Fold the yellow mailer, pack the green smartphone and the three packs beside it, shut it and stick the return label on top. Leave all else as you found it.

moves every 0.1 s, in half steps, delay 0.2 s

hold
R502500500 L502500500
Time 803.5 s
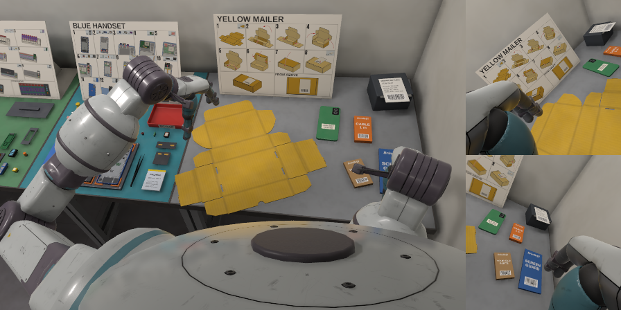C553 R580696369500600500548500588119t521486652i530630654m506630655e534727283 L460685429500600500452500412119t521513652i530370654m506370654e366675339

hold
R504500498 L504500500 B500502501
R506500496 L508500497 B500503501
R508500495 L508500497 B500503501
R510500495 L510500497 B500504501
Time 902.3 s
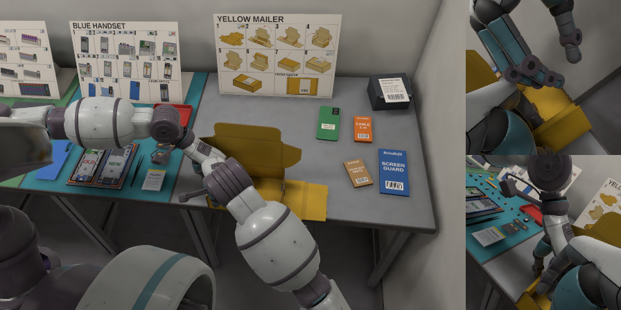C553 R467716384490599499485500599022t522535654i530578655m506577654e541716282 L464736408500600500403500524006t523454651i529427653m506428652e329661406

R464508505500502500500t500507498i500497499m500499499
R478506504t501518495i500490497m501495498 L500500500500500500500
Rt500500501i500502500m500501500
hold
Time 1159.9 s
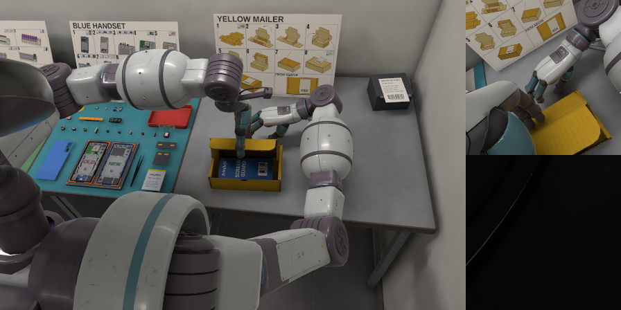C553 R501735447450587502413450504039t521528653i530588655m506588654e533709342 L488697412497592460493460409086t521492653i530385655m506386654e374649423

L500510500
L500510500m500502500
L500508500
hold
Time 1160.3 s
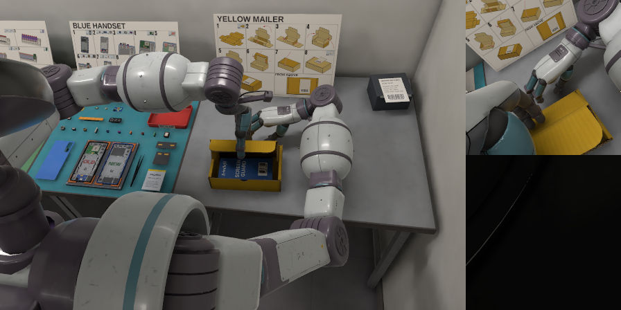C553 R501735447450587502413450504039t521528653i530588655m506588654e533709342 L488699413497592461493461408079t522487653i530388655m506387654e374649423

hold
L502490504500502500500t500500501
L503478510502504500500t500502500i500501500
L503472514502504498500t500506500i500502500m500502500
L501474514504504498500t500501500i500500499m500500501
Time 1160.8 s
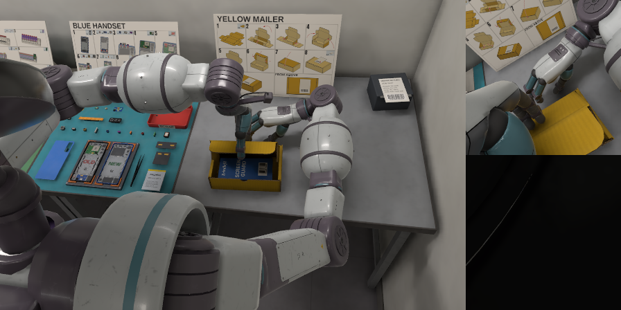C553 R501735447450587502413450504039t521528653i530588655m506588654e533709342 L489698413496592462492461408079t521487653i530388655m506388654e374648423

L501476516508502499500t500499500i500503500m500499500
L503476516510502499500i500505500m500499500
L503478516514502499500i500506500e500472504
L501480516516500499500t500497500i500506500
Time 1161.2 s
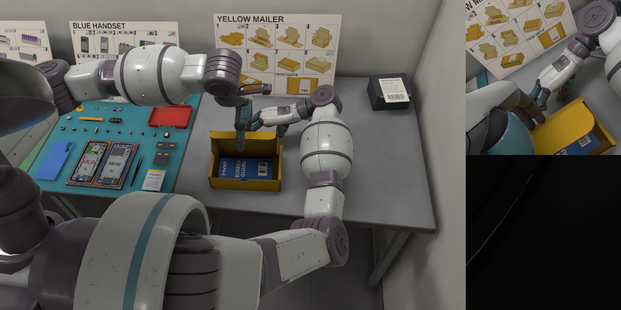C553 R501735447450587502413450504039t521528653i530588655m506588654e533709342 L489692417496594466490466407080t521489653i530390655m506388655e374644424

L501482516514500499500t500494500i500507500
L501488514512500499500t500491500i500509500
L501488512512500499500t500490500i500510500
L501490508510500499500t500490500i500511500
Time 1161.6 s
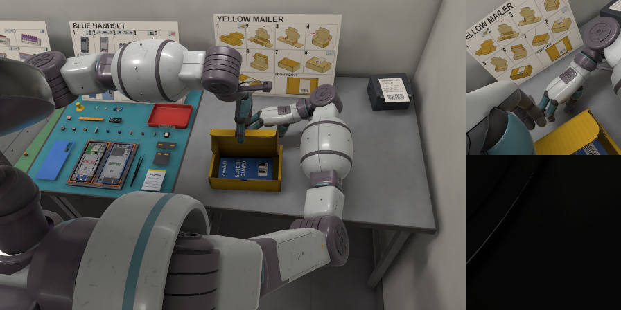C553 R501735447450587502413450504039t521528653i530588655m506588654e533708342 L490688421497597476489476404072t522485653i530398655m506388655e374640425

L501492506508500499500t500491500i500511500
L501492506508500499500t500492500i500507500
L501494506508500499500t500493500i500505500
L501494506508500499500t500501500m500502500
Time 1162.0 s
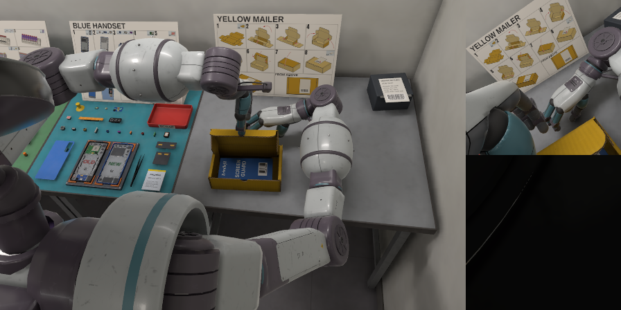C553 R501735447450587502413450504039t521528653i530588655m506588654e533708342 L490686423498599483489483402053t522473653i530412655m506388655e374638425

L501492506508500499500t501490498i500510498m500507500
L501492506508500497500t499500500i500502500m500503500
L501492506508500497500t499498500m500504500
L501492506508500499500t499502501m500505500
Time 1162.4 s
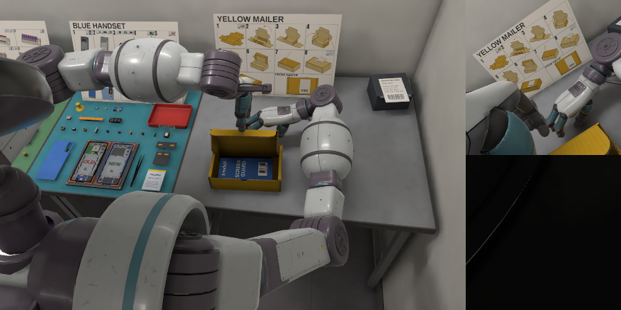C553 R501735447450587502413450504039t521528653i530588655m506588654e533708342 L490685425499599489489489401040t522466653i530420654m506392655e374636425

L503492506508500499500m500509500
L503496506508500499500m500511500
L500498504m500511500
Lm500511500
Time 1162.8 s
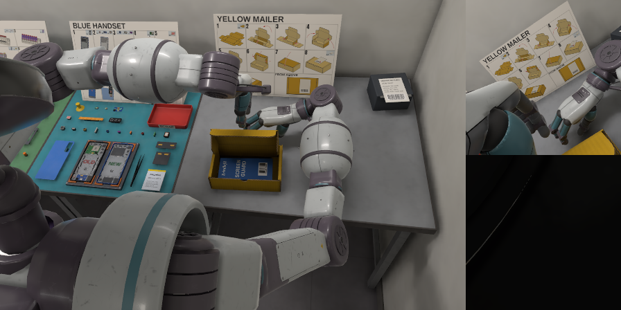C553 R501735447450587502413450504039t521528653i530588655m506588654e533708342 L490683426500600495489495401039t521468653i530417655m506399655e374635425

Lm500511500
Lt501494498i500504499m500501499
L500502502t501487497i500507498m500500499
R499500494 L501518508t501492498i500504499m500499499e500502500
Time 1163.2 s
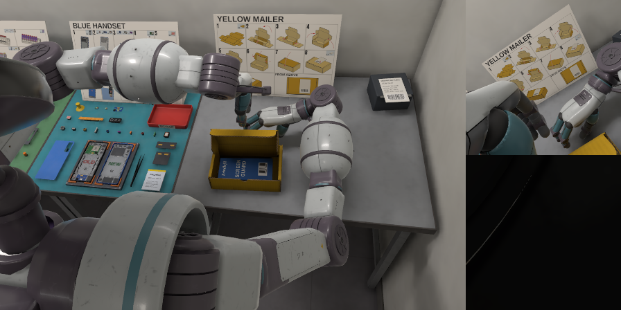C553 R501735447450587502413450504039t521528653i530588655m506588654e533708342 L490683427500600496489496401032t521468653i530417655m506413655e374635425

R499500488500502500500 L501534512t500503500i500497500m500502500e498510500
R499502484 L501538506498500500500t499512502i500492502m500503501e498518498
R501500484 L500534496496500500500i500492501
R501498484 L499528484494500501500
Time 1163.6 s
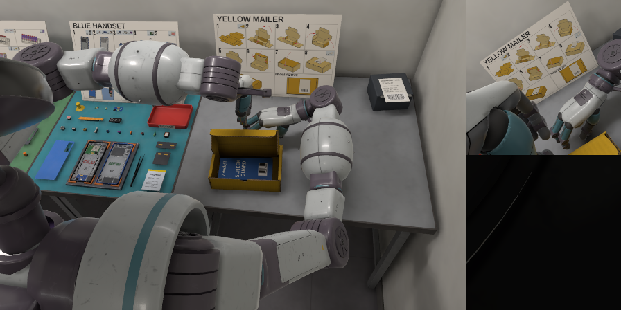C553 R501735445450587502413450505039t521528653i530588655m506588654e533710339 L490688428500600496489496401025t522461652i530420654m506412654e374637425

R499500484500502500500 L498526474492500501500
R499500486 L497526468490500501500t500502500
R499502486 L495526466490500501500
R499500492 L495526468488500501500
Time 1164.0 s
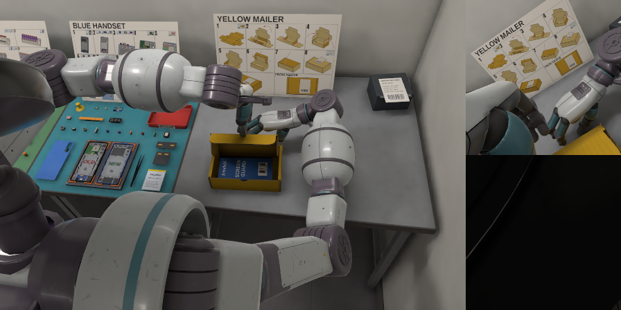C553 R501735442451587503413450505039t521528653i530588655m506588654e534711335 L490694424499600491489491401035t521469653i530414654m506414655e374642424

L498528472488500501500e502516496
L498528474488500503500
L498528474488500503500
L498530476488500501500t501501501
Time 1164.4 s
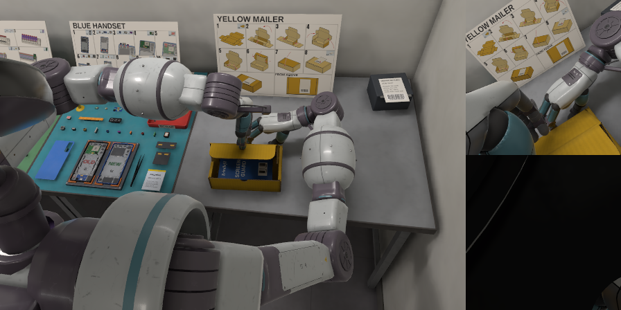C553 R500735441450587503413450505039t521528653i530588655m506588654e534711334 L489700417498598482489482402036t521470653i530413654m506414655e374646423

L496528478488500501500t501501501
L497516488
hold
L500502498t500499500
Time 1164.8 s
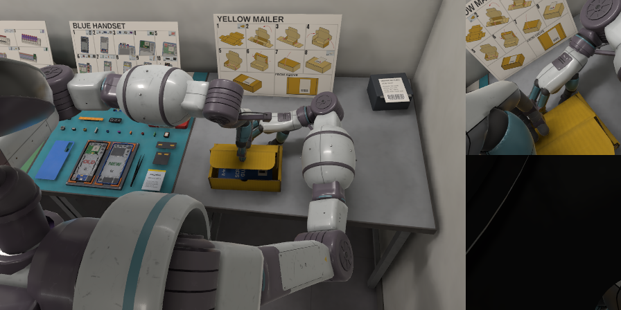C553 R501735441450587503413450505039t521528653i530588655m506588654e534711334 L489705412497597474489474404037t522471654i530413654m506414655e374650422

hold
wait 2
R500500498
Lm499499499
hold
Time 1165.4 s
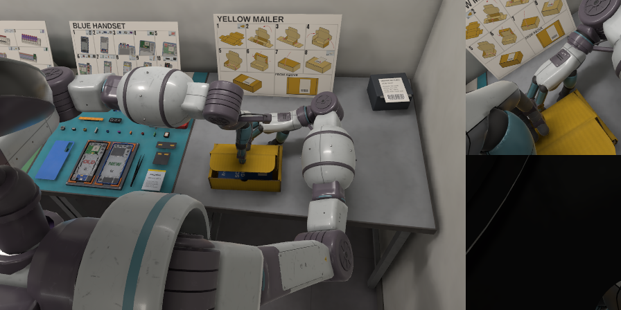C553 R500735440450587503413450505039t521528653i530588655m506588654e534711334 L489706412497597474489474404036t522471654i530413654m506414655e374650422

Lm499499500
Lt499500499
Lm500501500
L500502498502500500500t499504499i500497500m501497500
L500504496506500499500t500507500i500494500m501493500
Ri500501500 L499506492508500499500m501492501
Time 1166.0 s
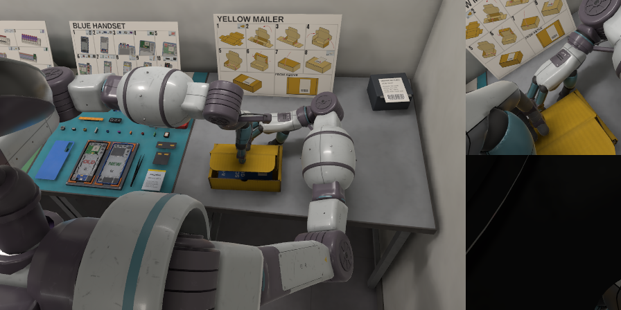C553 R500735440450587503413450505039t521528653i530588655m506588654e534711334 L488706411497597474489474404037t521470653i530413654m505413654e374650422

L499506492508500497500
L499506492510500497500t500503500i500498500
L499506492510500499500t500507500i500495500m500495500
L499506494512500499500t500507500
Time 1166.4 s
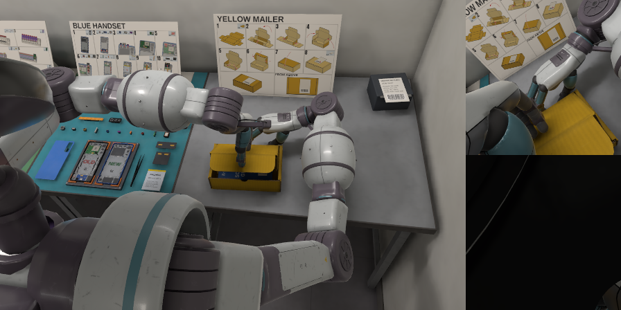C553 R501735440450587503413450505040t521528653i530588655m506588654e534711334 L488707410498598480489480403050t521477653i530408654m506405655e374651422

L499506494512500499500t501506500
L500506496514500499500m500501500e508492501
L500508496516500499500t501501501
Ri501500500 L500508496516500499500
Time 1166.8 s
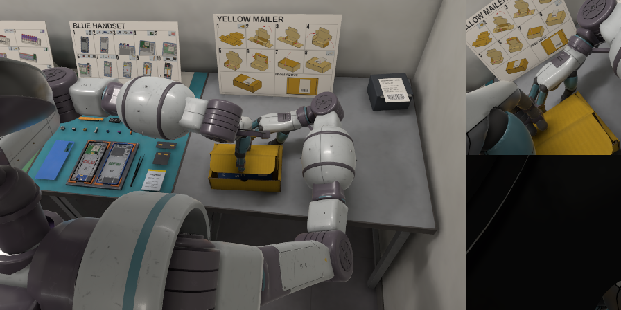C553 R501735440450587503413450505040t521528653i530588655m506588654e534711334 L488708409499599488489488401061t521483653i530403654m506401654e375650422

R500500500 L500508498516500499500t500499501
L502508500518500498500t500496500i500502500m500503500
L502510500520500498500t500495499m500501500
L500510500520500498500t501486498i500508499m500504499
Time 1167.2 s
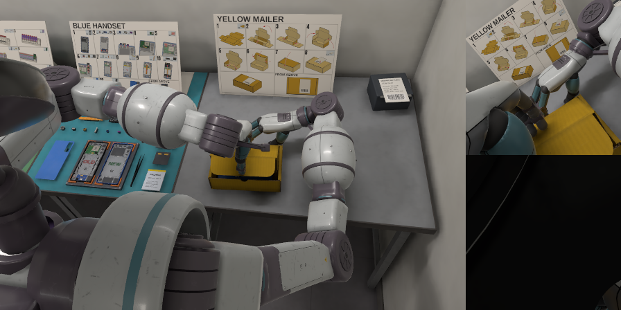C553 R500735440450587503413450505040t521528653i530588655m506588654e534711334 L488709410500600501489501401061t522485654i530403654m506403654e378650422

L500512502520500498500t502474495i500516497m500508498e514494501
Ri500500499 L500512502520500498500t502479497i500512499m500506499e516492501
L500512502522500498500t501488498m500505499
L500512502520500498500t500497500m500504500
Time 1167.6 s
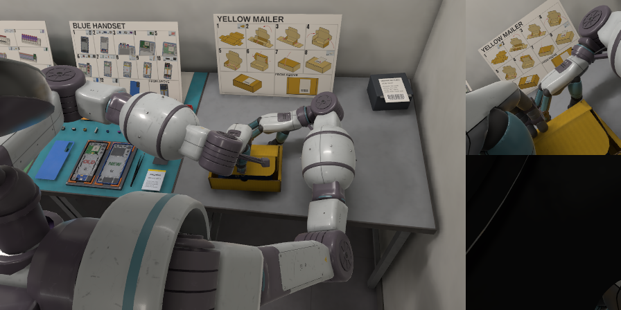C553 R500735440450587503413450505040t521528653i530588655m506588654e534711334 L488711410502599515489515402040t522471652i530412653m506409653e381649422

L500514502518500498500t499502501i500501500m500501501
Ri500500501 L500514504518500498500i500499500
L500516502518500498500i500497501
Ri500500501 L500514502514500499500t500498500
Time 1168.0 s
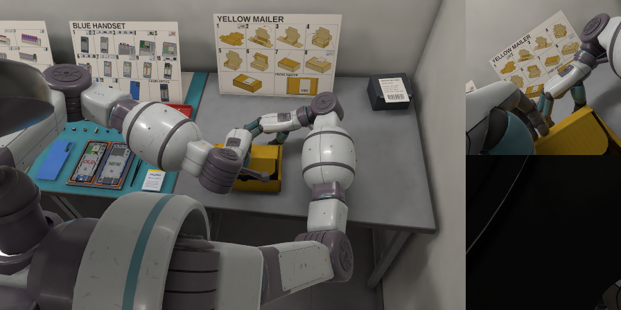C553 R500735440450587503413450505039t521528653i530588654m506588654e534711334 L489713410504595529489530405037t522472652i530416654m506413654e384650421

Li500499500
L499504506t500498500i500499500
hold
Lt500497500
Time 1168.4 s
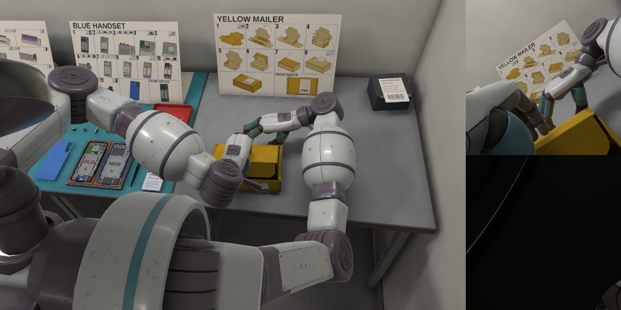C553 R500735440450587503413450505039t521528653i530588655m506588654e534711334 L489714410504593536489537408042t521474653i530413654m506412654e386650421

L498504504502500500500t500498500e504494502
L498506504504500500500t500493499i500503500m500501500
L498508504506500499500t500493499
L498510504506498499500
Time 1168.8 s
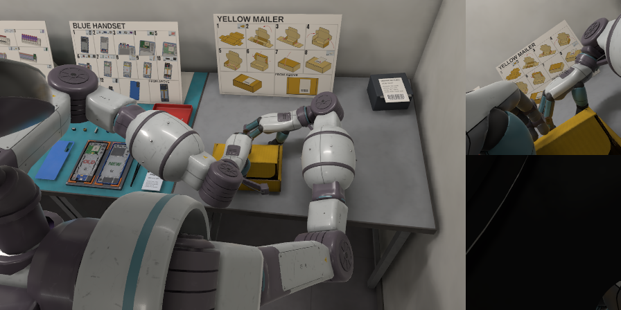C553 R500735440450587503413450506039t521528653i530588655m506588654e534712334 L489715410505593537489538408042t522475653i530413654m506412654e386650421

L498512502
L498512500
L498510498
Ri500500499 L500510498496500502500t500498500i500498500m500499500
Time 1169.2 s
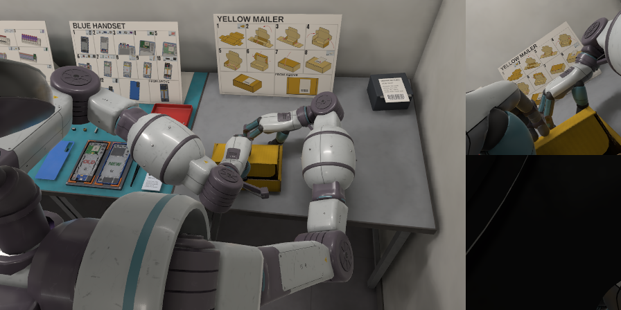C553 R501735440450587503413450506039t521528653i530588655m506588654e534711334 L488716410505592540490540409037t522472653i530415654m506413654e387651421

L500508498492500503500t499501500i500496500m500498500
Ri500501500 L498506498490500501500
L498506498488500501500t499501501i500497501
Ri501501500 L500506498484500501500m499500501e486500501
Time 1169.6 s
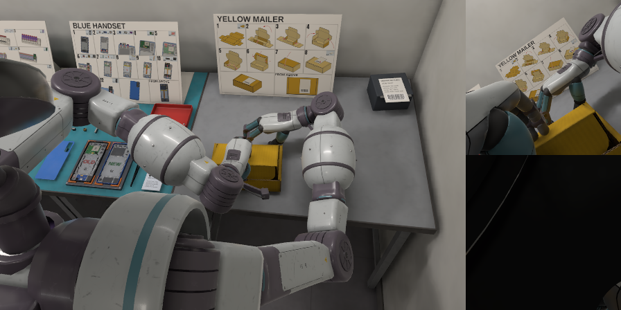C553 R501735440450587503413450505039t521528653i529588654m506588654e534712334 L488718409504593535489535407041t522473653i530412654m506411654e386652420

L500506498486500501500i500499500
hold
Li500501499
Ri500500501 L500502500498500500500
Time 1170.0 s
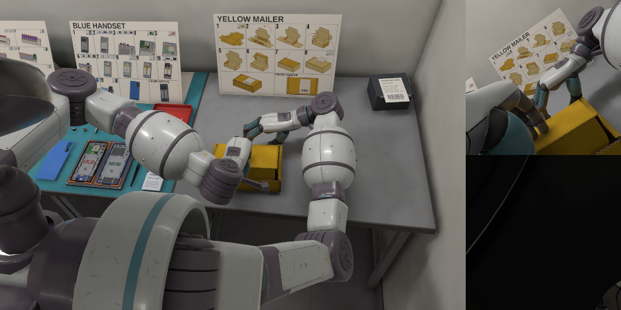C553 R500735440450587503413450505040t521528653i530588654m506588654e534711334 L488718408503596528489528405043t521473654i530410655m506410655e384652421

Lm500502500
hold
R520494502t500503500i500497500m500497500 L499506494t500503500i500496501m500498500
R555486509500502500500t500501500i500498500m500499500 L499512486t500505500i500495501m500496500
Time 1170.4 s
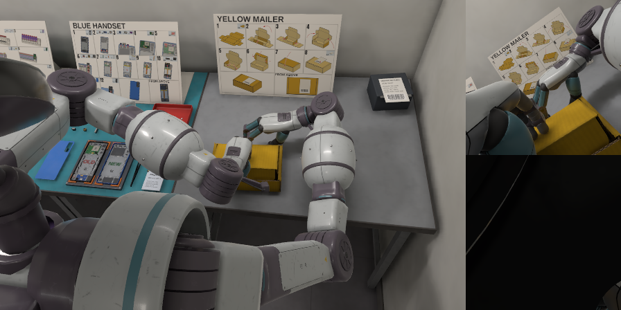C553 R500735440450587503413450505040t521528653i530589655m506588654e534711334 L488718408503596528489528405042t521474654i530411654m505410655e384652421

R580480515502504500500t500509498i500493498m500497499 L498514480494500501500m500496499
R584480515502506502500t501520495i500486496m500494498 L498512482486500501500i500498500
R577480509500514502500t500499500i500499500m500499500 L499512486476500502500
R569482504500522504500t500495502 L499512492472500502500m501502500e478510500
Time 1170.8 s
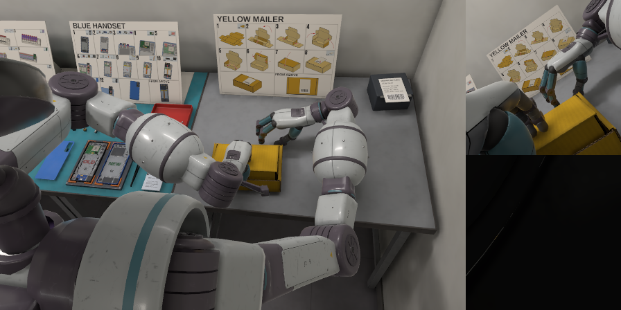C553 R515731443449586505414449507024t522538651i530580653m506584653e539706337 L488720405503597523489523403053t521478654i530406655m505403654e384655420

R562484499503530506500t500502500i500499500m500498500 L499512494472500502500i500500499e480508502
R556486497503534506500t500497501i500501501m500500501 L500512496474500504500i500501499m501502500e480510500
R554486495504538506500t500497501m500499501 L500510498482500502500m500502500e486510497
R554484495505538508500i500503501 L500504500492500501500
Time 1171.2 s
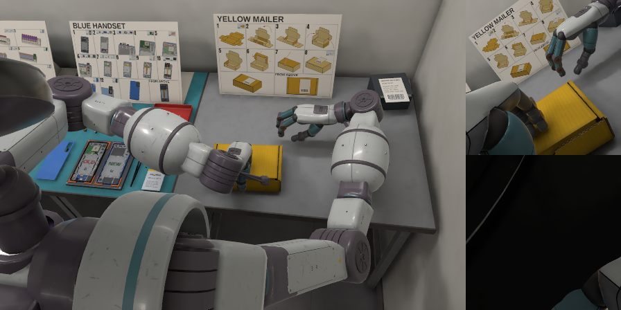C553 R529728444448584516420446525022t522538652i530580654m506583654e543707329 L487723402500600503488503401053t521478654i530405654m506405654e380657420

R554490493505538508500 Li500501500m499500500
R554488495505538508500
R556490497505538508500
R560492501506538505500
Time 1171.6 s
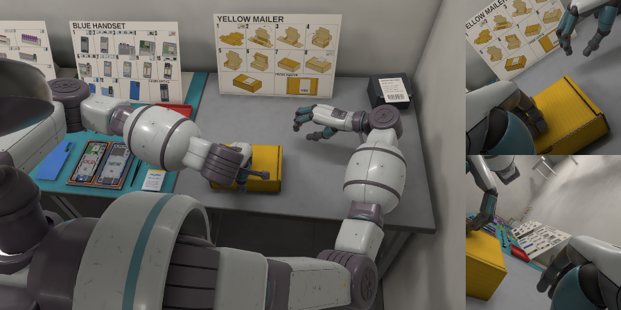C553 R541724443451581533433441544030t522533653i530583655m506583655e544710317 L487724402500600500488500401052t521478654i530405654m506406654e379658420

R569496504510538501500
R575500510512536499500
R577502511514536499500
R579502511514538499500e486516475 Li500501501
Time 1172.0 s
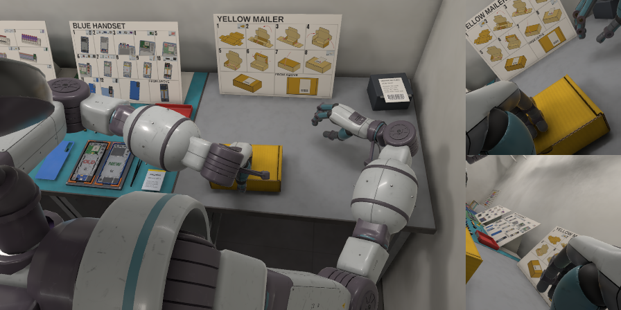C553 R557722445461577550448436557030t522533653i530583655m506583655e542714309 L487724402500600500488500401052t521478654i530406654m506406654e379658420

R579504511512538497500
R579502511512538497500
R577504511514538497500
R577504513514538497500
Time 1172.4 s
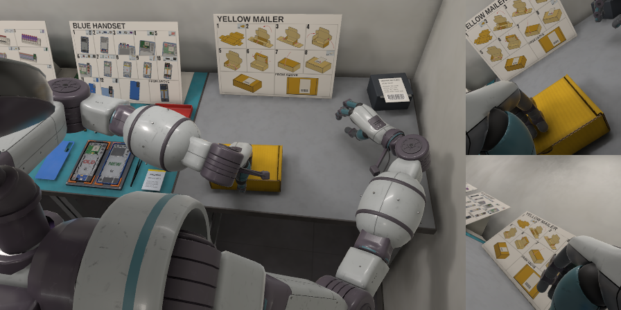C553 R575722448477572566465431563030t522533653i530583655m506583655e539717305 L487724402500600500488500401052t521478654i530407655m506406654e379658420

R578504515514538497500 Li500499500
R578502515512538497500
R578502515512538497500
R578504515512538497500
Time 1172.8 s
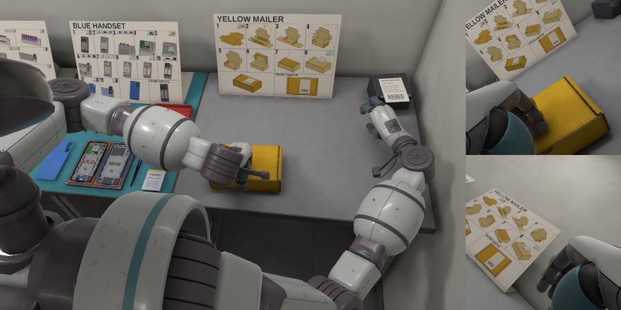C553 R593722451498565576482425564030t522533653i530583655m506583655e533720307 L487724402500600500488500401052t521478654i530407655m506406654e379658420

R576504516514538497500
R578502517514538497500 Li500499499
R558504515510530497500
R527502508504516498500
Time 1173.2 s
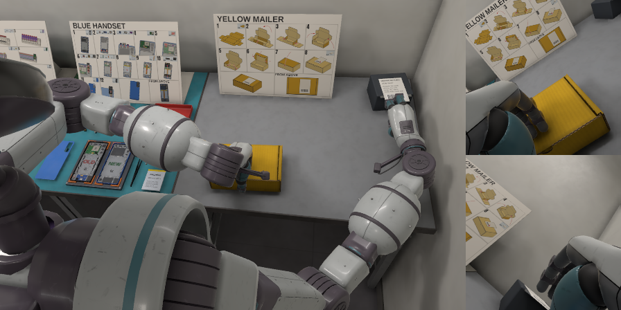C553 R612722454520557580498419559030t522533653i530583655m506583655e527722315 L487724402500600500488500401052t521478654i530406655m506406654e379658420

hold
hold
hold
R498500502
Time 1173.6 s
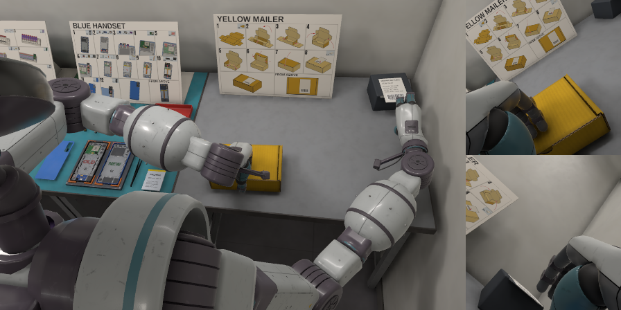C553 R616722454525556579501418557030t522533653i530583655m506583655e525723317 L487724402500600500488500401052t521478654i530406654m506406654e379658420

hold
R498500504
hold
hold
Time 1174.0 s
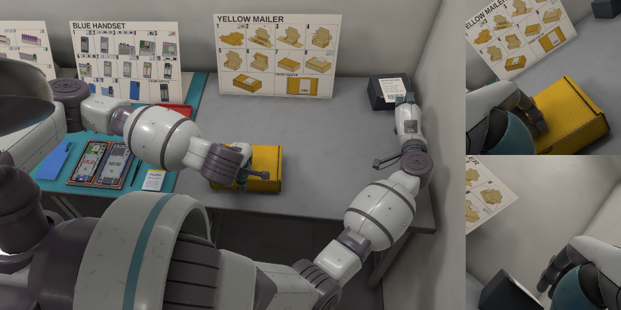C553 R615723455526556579501418557030t522533653i530583655m506583655e525723317 L487724402500600500488500401052t521478654i530406654m506406654e379658420

hold
R500502520 L496482502500502500500t500495499i500502500m500503500
R500506542 L491468507500508500500i500504500m500505500
R500506548 L487470513500518500500i500504501
R499506540 L486484519500526500500t500501500i500500501m500499500
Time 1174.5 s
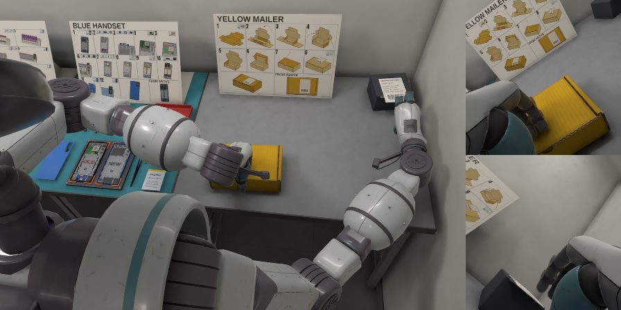C553 R615723458526555579501418557030t522533653i530583655m506583655e525722322 L487721402500600500487500401049t521476653i530407654m506407654e377656421

R499502532 L486490523500532498500t501496500i500501500m500501500e447464513
R498500526 L486494523498536498500t500501500i500502500
R500500524 L484496523498538500500t500498500i500503500m500501500
R500500522t500503500i500498500m500498500 L482496526500538500500t501492499i500507499m500503499
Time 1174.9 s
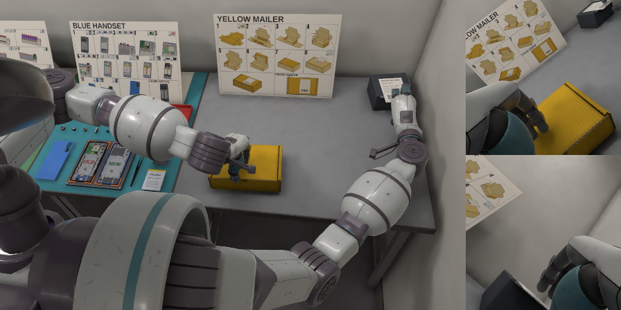C553 R615724466525556579501418557030t522533653i530583655m506583655e526719329 L484718407500600501467501406043t521473653i530409655m506410654e366648423

R499500514t500507500i500495500m500494500 L482496528500538498500t500500501i500501500m500500501e438468503
Ri500495500 L484496527498538498500t500502500i500498500e440466501
R500500500t500506500i500495500m500494500 L484496525498538498500m500499501e444470499
Rt500505500i500495500m500494500 L484496525498538498500t500502500e446470499
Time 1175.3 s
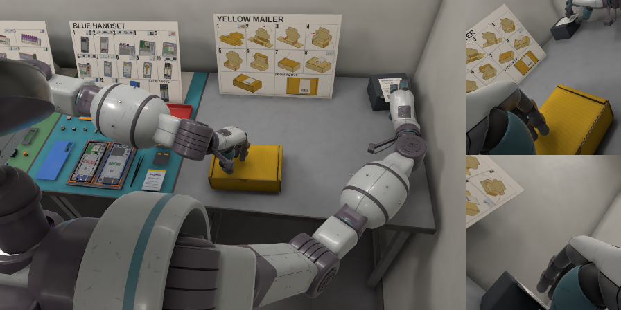C553 R615724470526556579501418557022t522537654i530580655m506579655e526718332 L480717412499600501441500419038t522470653i530413654m506411655e354642424

Rt499505500i500495500m500494500 L482498526498538498500e452470498
Rt499505500i500494500m500494500 L484496527500538498500
Rt500505500i500494500m500494500 L484496527500540498500
Rt500505500i500494500m500494500 L484496527498538500500
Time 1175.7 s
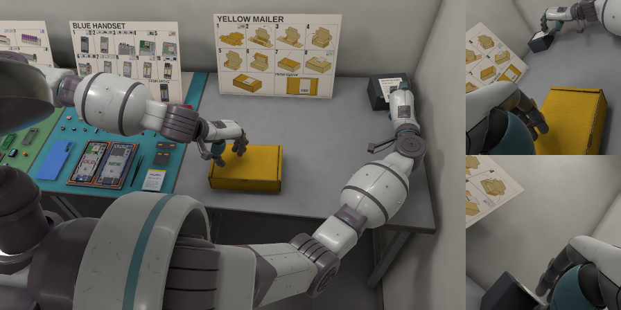C553 R615724470526556579501418557009t521543654i530574655m506572655e526718332 L477716418500600501420500439043t521474653i530410655m506411655e344635424

Rt500506500i500499500 L484496525498538500500
Rt500504499i500496499m500498499 L484498525498538500500
Rt501510496i500492497m500496497 L484496527498538498500e492446501
Rt502515494i499487495m501493496 L486496527498536498500
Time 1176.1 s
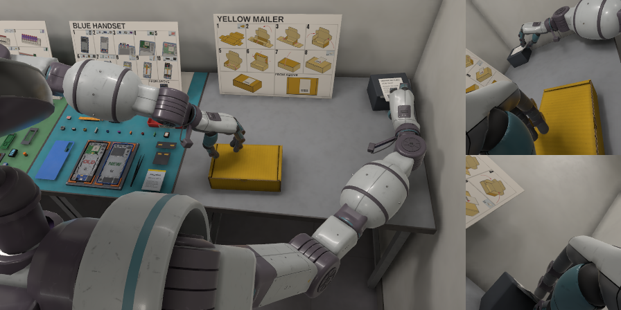C553 R615723470526556579501418557002t521547654i530571656m506568656e526718331 L473715423499600501406500465043t521474653i530410655m506411655e339626424

Rt502517493i499486494 L492498519498522500500
Rt502515494i499487495
Rt502514495m500493497
hold
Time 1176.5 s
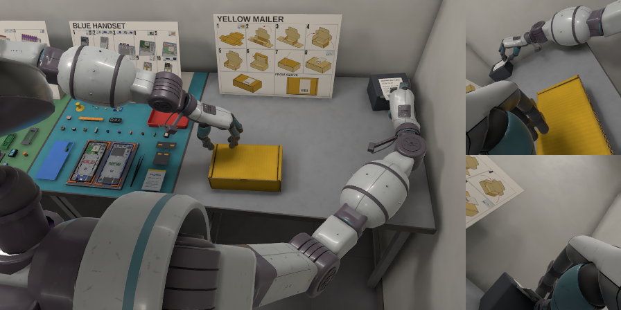C553 R615723470526555579501418557000t521550652i529569655m506567655e526718332 L471715427500600500401500486043t521474653i530410655m506411655e339619424

hold
hold
L502498500
hold
hold
